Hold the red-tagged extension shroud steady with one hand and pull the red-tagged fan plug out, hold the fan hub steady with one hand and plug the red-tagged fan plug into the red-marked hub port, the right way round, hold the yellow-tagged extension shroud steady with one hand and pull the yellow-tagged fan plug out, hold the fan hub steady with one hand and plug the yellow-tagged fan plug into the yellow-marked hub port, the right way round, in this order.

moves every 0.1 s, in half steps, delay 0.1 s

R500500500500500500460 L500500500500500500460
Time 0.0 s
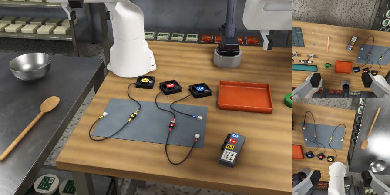C534 R462578446500600500400500509080e486501561 L569581400500600500400500509080e643496489

R502504500500500500460 L497502505498500500460
R506510499502500500460 L493508512498502500460
R517524494504502499460 L483518531494504501460
R528542489505504497470 L472532552488506503464
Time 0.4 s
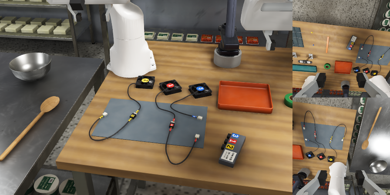C534 R464581445500600501401500510041e486500559 L568583404499600498401500511046e643496491

R535556485507504496500 L460542572484508504500
R537560482508504498500 L458548579484508504500
R539560482508504498500 L459550581484510504500
R538562480505504497500 L461550582484510504500
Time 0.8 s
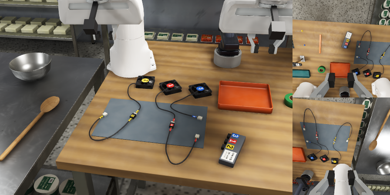C534 R472593441502600508401501513026e484496547 L558593420496599487401498517024e644495497

R538562480505504497500 L459550583484508504500
R538562480505506497500 L459550583484508504500
R540560479506506499500 L459550581486510503500
R538562480504504499500 L457548581486510503500
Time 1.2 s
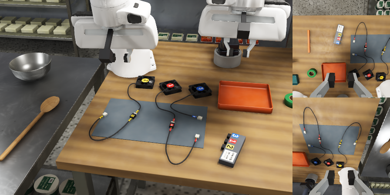C534 R481607437505599513402502518026e482493532 L549604438492597475403498523024e641495499

R541564483504504499500 L456548579487510505500
R544566487504504499500 L454548578487510505500
R547568488502504500500 L450546572486510503500
R550574494500504500500 L444544572486510503500
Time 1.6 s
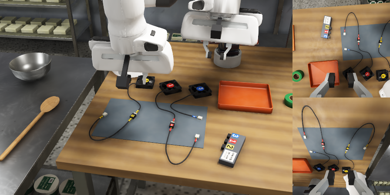C534 R490622434505599516402502521026e482493514 L539614455488593466405499530024e634497495

R555578498500504500500 L439542569487510505500
R561580503500504500500 L434540566489510505500
R561580505500504502500 L435538560488508503500
R562578509500504502500 L435534554488508503500
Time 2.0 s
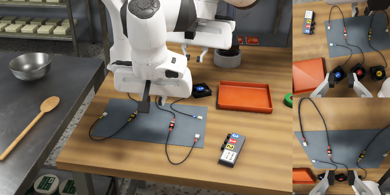C534 R503639434505598517403500524026e483498496 L525623470483589458407499536024e621503491

R551562508 L446524540490508502500
R534542506498502500500 L465516525492506502500
R517522502 L481508513
R507508502
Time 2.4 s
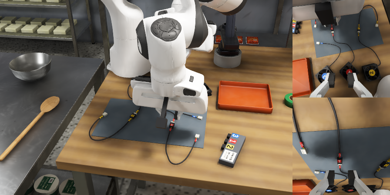C534 R511649436504598517404499526026e486503485 L516627476480587454408500540024e614508491

R502500500
R500500500
hold
hold
R500510500
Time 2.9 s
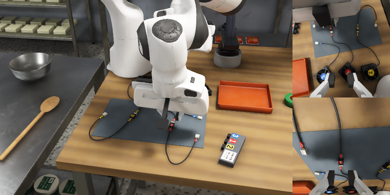C534 R511649436504598517404500526026e486503485 L516627476480587454408500540024e614508491

R500522500
R500532500
R502534500500502500500
R500524500
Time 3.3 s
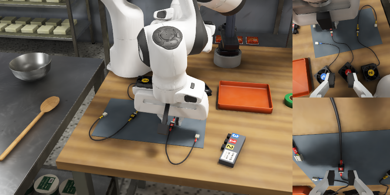C534 R512655436504598517404500527026e486507479 L516627476480587454408500540024e614508491

R500510500
R500502500
hold
hold
R500500500500500500474
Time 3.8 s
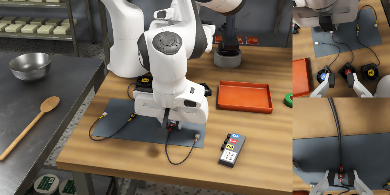C534 R512657436505598517404500527026e487508478 L516627476480587454408500540024e614508491

hold
hold
hold
hold
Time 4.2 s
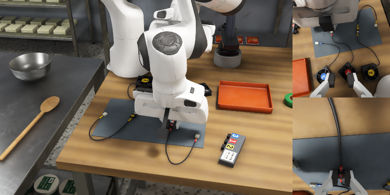C534 R512657436505598517404500527012e487508478 L516627476480587454408500540024e614508491

hold
R500496500
R499492502504500499500 L497500497
R494484508515504494500 L493502487498502500500
R491480515528508487500 L490506476497504503500
R488480518539512482500 L487508466497506503500
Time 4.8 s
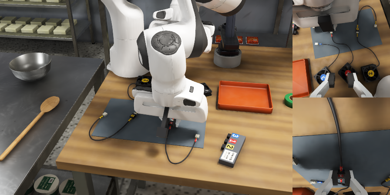C534 R511654437508597524404500529012e483506480 L515628474479586453409500541024e613508490

R485484522546514480500 L483508459497506503500
R484486525548514479500 L483510459497506503500
R484488525550514477500 L481510459495508503500
R486486524550514477500 L481510459494508501500
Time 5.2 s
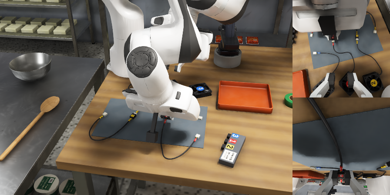C534 R508651442524582552408503539012e476509475 L512629466475584452411500545024e610511486

R483486523550514477500 L481510459494506501500
R485486520548512479500 L483510459497506503500
R485490520545512480500 L484516461497506503500
R489492515531508486500 L483526467497504503500
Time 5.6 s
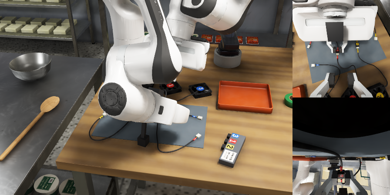C534 R504648447541554573412501548012e468517467 L508632456472582451413500550024e607515482

R494496508518506491500 L487538474
R499498502 L491538480
L493532487
L495518495
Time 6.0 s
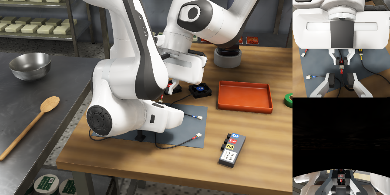C534 R503647448547543577414500552012e466520465 L505639451471582450414500551024e602521479

L498506499
hold
hold
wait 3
L500504498
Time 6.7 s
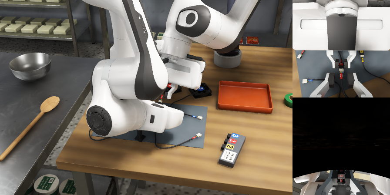C534 R503647448547543577414500552012e466520465 L505641451470581450414500551024e602522479

L499508496
L499508496
L497502497498500500500
hold
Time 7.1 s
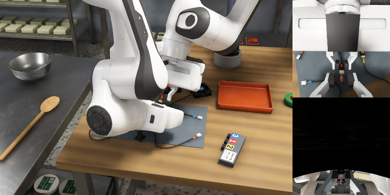C534 R503647448547543577414500552012e466520465 L504642450470581450414500551024e601523479

hold
L500500500500500500476
hold
hold
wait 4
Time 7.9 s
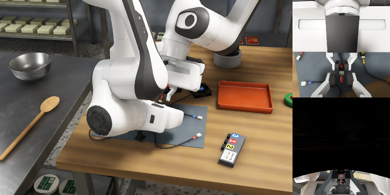C534 R503647448547543577414500552012e466520465 L504642450470581449414500551007e601523479

hold
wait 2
L500498502
L503496503
L504490507
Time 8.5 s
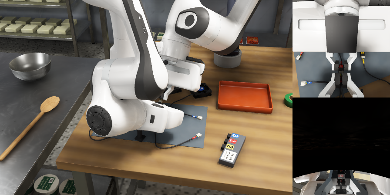C534 R503647448547543577414500552012e466520465 L504642450470581449414500551004e601523479

L507482511
L508474515
L508472516
L507482511
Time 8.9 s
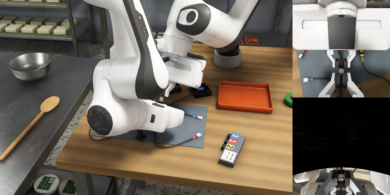C534 R503647448547543577414500552012e466520465 L506638452470581449414500551004e604519481

L503492505
hold
hold
L500500500
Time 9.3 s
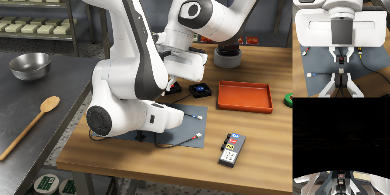C534 R503647448547543577414500552012e466520465 L506637453470581449414500551004e604518481

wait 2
R500500498 L500500502
R501500496496498501500 L501500504
R508504482485492506500 L503498514502498500500
R514506466472488511500 L508496525504494499500
R517510452460484514500 L511496534505492497500
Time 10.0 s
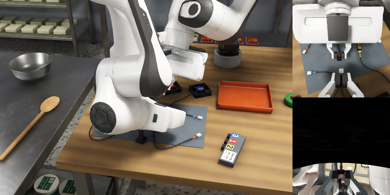C534 R505648444541553574412502547012e469518467 L507636456471582450413500549004e605517482

R519512446454482516500 L514496538507490496500
R523512443451480519500 L514494540507490496500
R522510441449478519500 L513494542507490496500
R522510441449478517500 L513496542507490496500
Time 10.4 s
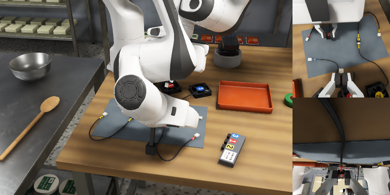C534 R509651432522580555405505532012e477513471 L510635465477585452410500543004e607515485

R520512441449480517500 L514494540507490496500
R519512444451482517500 L512494540505490497500
R518512448454482516500 L511496536505490497500
R513518464468486510500 L508498525
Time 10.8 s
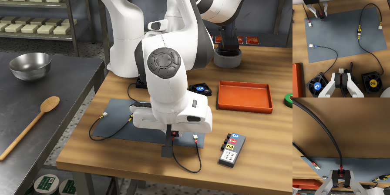C534 R513653419506596526401502516012e484511473 L513634474483588455406500535004e608513488

R510522481483494506500 L503496514502498500500
R502518493492498502500 L501498506502498500500
R500510500496498501510
R498504500
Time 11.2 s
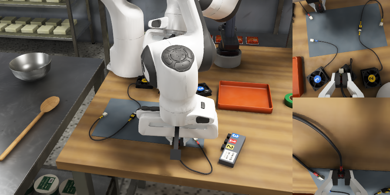C534 R515656417502598518401500512015e486513471 L513634476484588456406500534004e608512488

hold
hold
hold
hold
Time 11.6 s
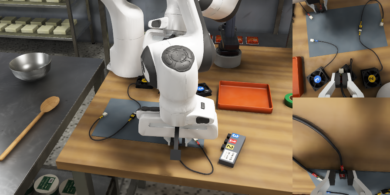C534 R515657417502598518401500512022e486513471 L513634476484588456406500534004e608512488

hold
R500488500
R502474501500496500500
R511468501500482502500
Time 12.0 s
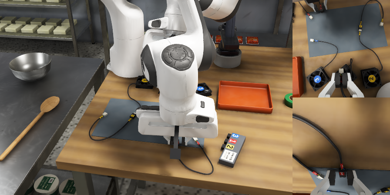C534 R515654417502598517401500511022e486512473 L513634476484588456406500534004e608512488

R517474504502466501500
R523482502501452504500
R525494502501444504539
R530500503501440504500
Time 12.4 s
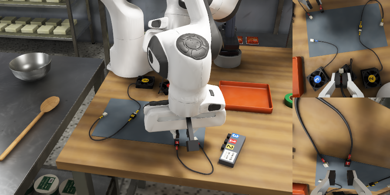C534 R519650417494598517403498477022e488510475 L513634476484588456406500534004e608512488

R530500503501440504500
R530498505501440504500
R530500505501442504500
R530500503501442504500
